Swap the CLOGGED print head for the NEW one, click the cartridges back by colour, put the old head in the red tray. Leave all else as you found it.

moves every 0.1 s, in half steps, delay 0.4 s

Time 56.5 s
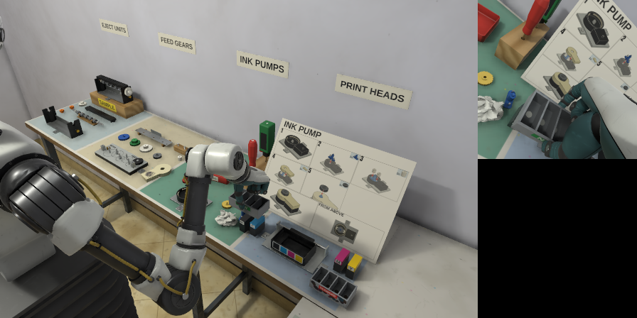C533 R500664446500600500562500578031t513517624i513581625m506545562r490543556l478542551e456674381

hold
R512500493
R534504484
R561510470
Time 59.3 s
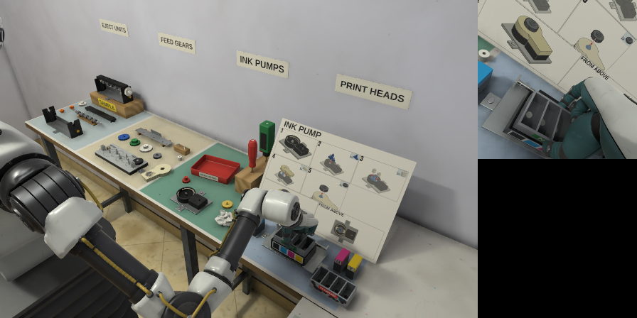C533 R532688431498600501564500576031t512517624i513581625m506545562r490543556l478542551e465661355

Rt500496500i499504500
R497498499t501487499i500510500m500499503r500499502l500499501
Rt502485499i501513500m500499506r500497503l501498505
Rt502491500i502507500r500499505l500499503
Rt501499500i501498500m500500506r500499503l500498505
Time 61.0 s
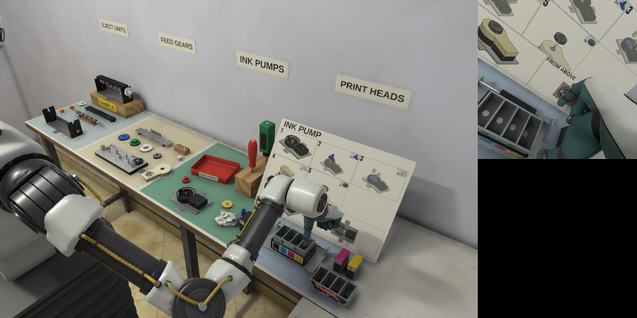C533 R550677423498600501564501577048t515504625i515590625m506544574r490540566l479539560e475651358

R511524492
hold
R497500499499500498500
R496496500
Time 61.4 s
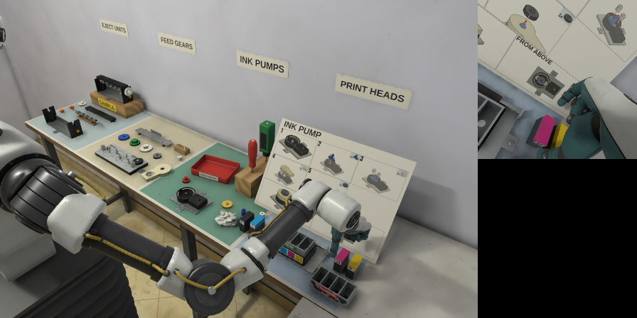C533 R563681418499600500564501577047t515504625i514590625m506544574r490540566l479539560e478649366

hold
R496498500
R496506500
R496516500
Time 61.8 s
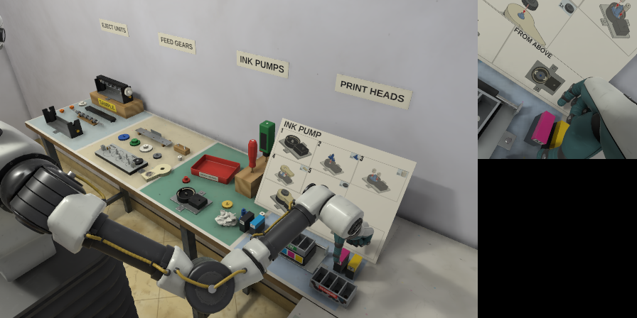C533 R563683417500600500564500577047t515504625i514590625m506544574r490540566l479539560e477650366

R496526500
R497530499
R497526499
R497518499
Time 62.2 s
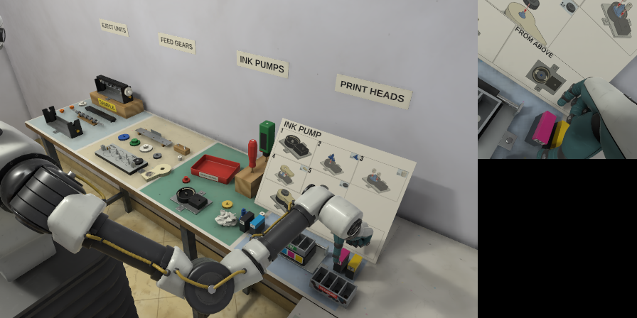C533 R563685417500600500564500577047t515504625i514590625m506544574r490540566l479539560e477651366

R496506500
hold
hold
hold
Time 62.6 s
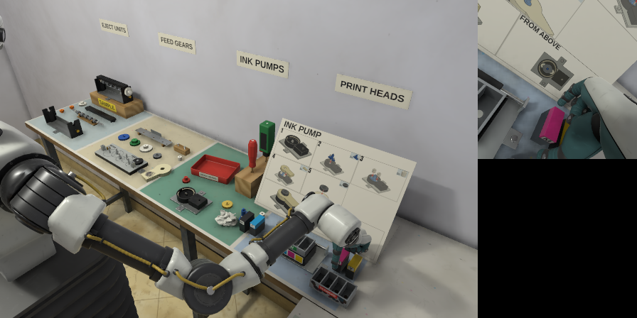C533 R563691417500600500564500577047t515504625i514590625m506544574r490540566l479539560e476652367

hold
Rt500505500i501493501
Rt500511500i501487501
Ri500487500
Rt500510500i500489500
Rt500509500i500489500
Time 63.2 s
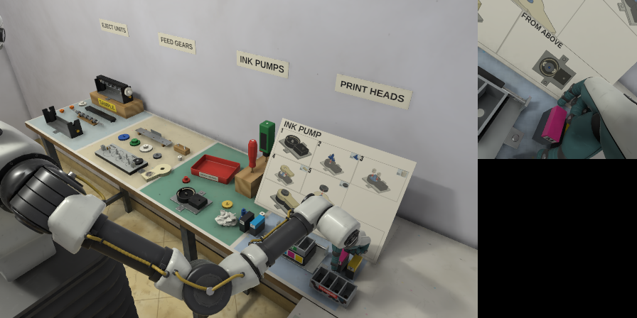C533 R563691417500600500564500577047t515504625i515590625m506544574r490540566l479539560e476653367

Rt500500499i500499500
Rt501513497i502484496m500499499r500500499l500500499
Rt503530492i505468489m500500497r500500497l500500497
R497494499t504543485i506458481l501500497
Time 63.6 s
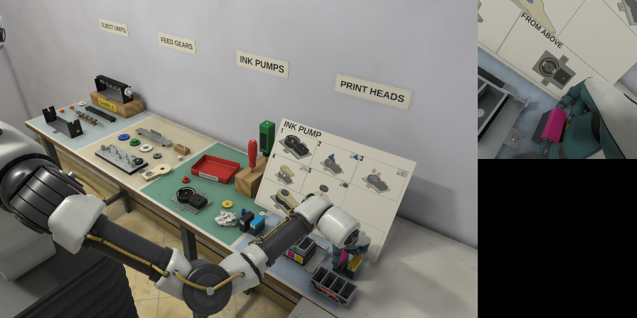C533 R563691417500600500564500577030t515515625i515576626m506544574r490540566l479539560e476653367

R497482499i505460482m500500497r500500497
R497466499t505545484i504458481m500500497r500500497l501501498
R496438500m500500497l501500498
R492418502t506544484m500500497r500500497l500500498
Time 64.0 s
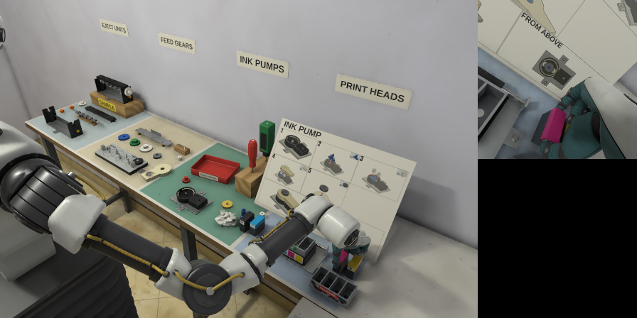C533 R563691417500600500564500577027t515516624i518573625m506544572r490540564l478539558e476653367

R472408511m500500497r500500497l500500498
R446414522502498499500
R417442535m500500497r500501497l500501498
R399470545
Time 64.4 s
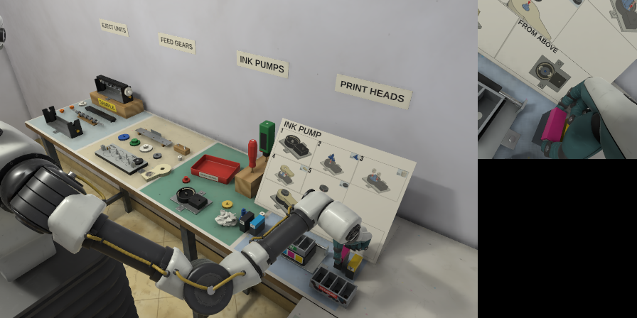C533 R563684417500600500564500577026t514517624i515573625m506544568r490540561l479540555e477650365

R394496548
R403506543m500501498r499501499l500501498
R430518531
R460522519
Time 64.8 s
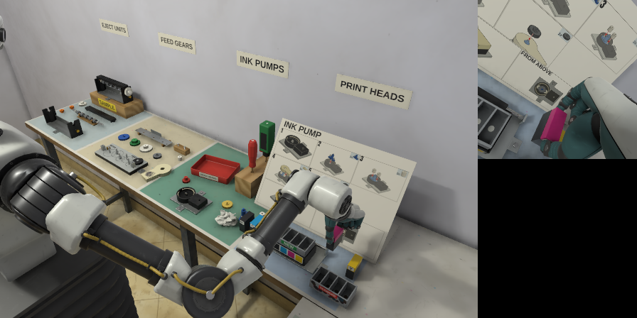C533 R552670422501600500564499577026t515517624i514573625m506544565r490540558l479540553e476648356

R484518508r500502499
hold
hold
hold
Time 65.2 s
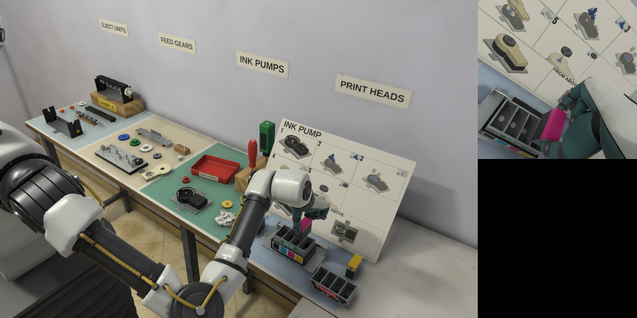C533 R536672429501600500564499577027t515517624i514573625m506545563r490541557l478542551e471653352

hold
R500500500498498501500
R502504504498496501500
R503508505499496503500
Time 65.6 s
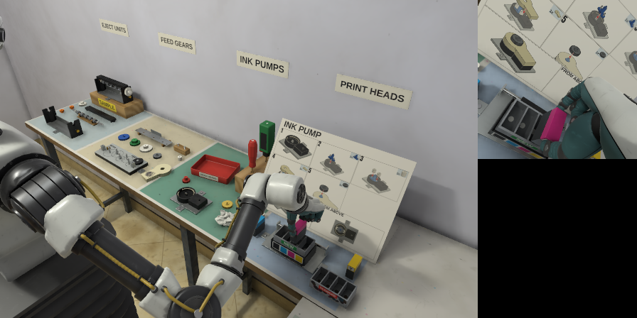C533 R535675430500600500564500577027t515517624i514573625m506545562r490543556l478542551e471653352

R500508504499496503500
R498508501
R497508499
R497510499
R498508501
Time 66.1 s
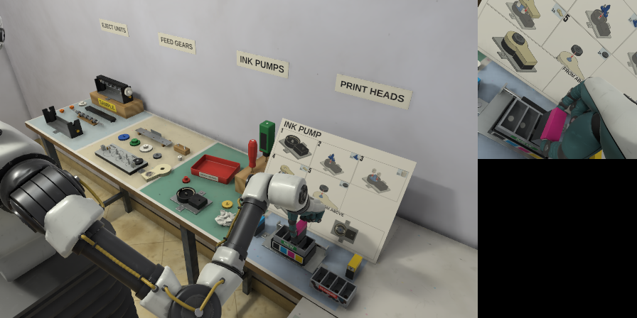C533 R535676430499600500562501578027t515517624i514573625m506545562r490543556l478542551e471654354

R498508501
R498508501
R497510499
R496510500
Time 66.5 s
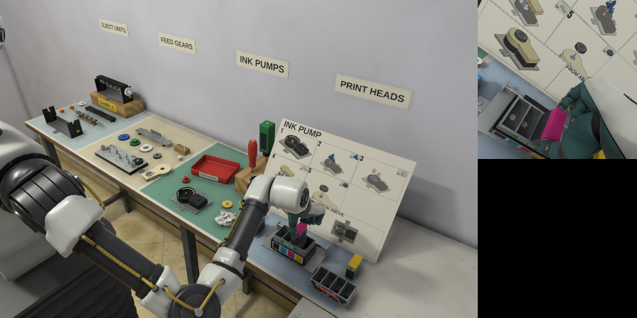C533 R535679430498600499561501579027t516517624i514573625m506545562r490543556l478542551e470656355

R496508500t503544483
R498508501
R498508501
R498510501
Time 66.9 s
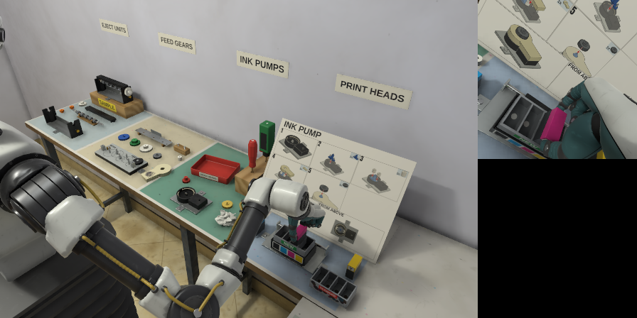C533 R535681430498600499561502579027t516517624i514573625m506545562r490543556l478542551e469657355

R497510499
R497514499
R499518498
R500522500
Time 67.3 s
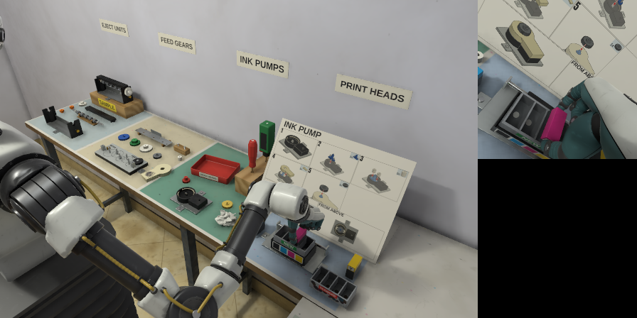C533 R535683430499600499561501579027t515517624i514573625m506545562r490543556l478542551e469658356

R500528500
R500532500t505543484
R499536498
R499538498
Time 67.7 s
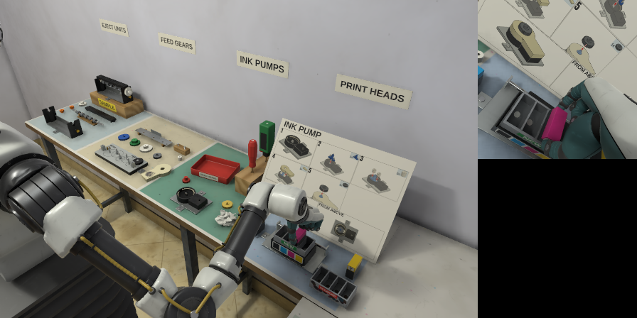C533 R535683430499600500561500579026t515518624i514574625m506545562r490543556l478542551e468658356

R499544498
R501500502498500501500
hold
hold
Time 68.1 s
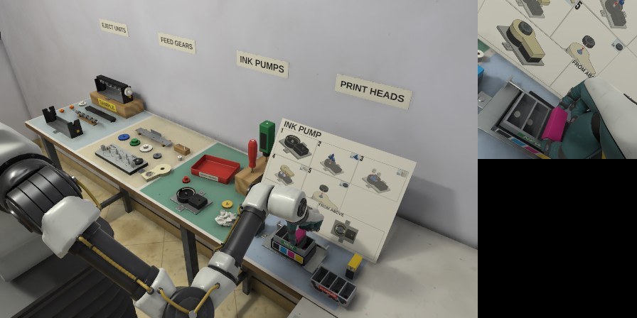C533 R535684430500600500561500579026t515518624i514573625m506545562r490543556l478542551e468659356

hold
hold
hold
R497496499499502503500
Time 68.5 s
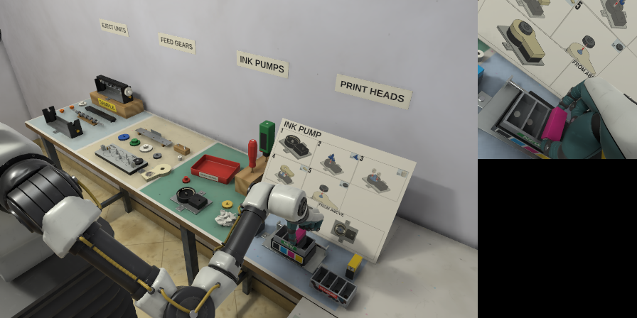C533 R535684430500600500561501579027t516517624i515572624m506545562r490543556l478542551e468658355

R497490499
hold
hold
R497490499
hold
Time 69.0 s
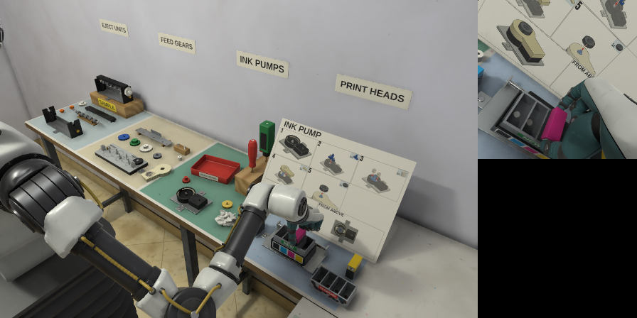C533 R535684430499600500561501579027t515517624i515573624m506545562r490543556l478542551e468658355

hold
R497496499500500500500
hold
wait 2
R497496499500500500500
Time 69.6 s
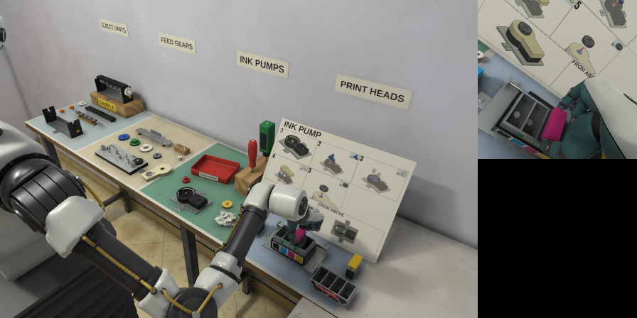C533 R535684430499600500561501579027t515517624i515573625m506545562r490543556l478542551e468658355

hold
hold
hold
R497496499500500500500
hold
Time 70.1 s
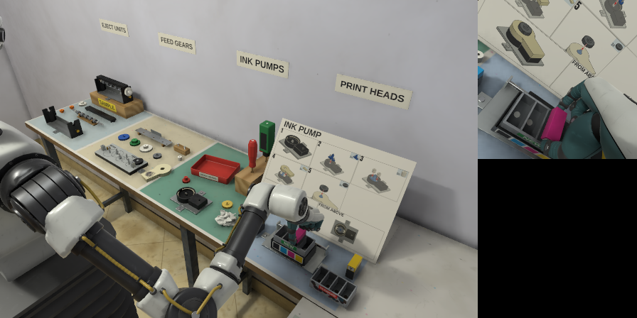C533 R535684430499600500561500579027t515517624i515573625m506545562r490543556l478542551e468658354

hold
hold
Rt503536489i506464487
Rt501514498i502486498
Rt500499500i500501500
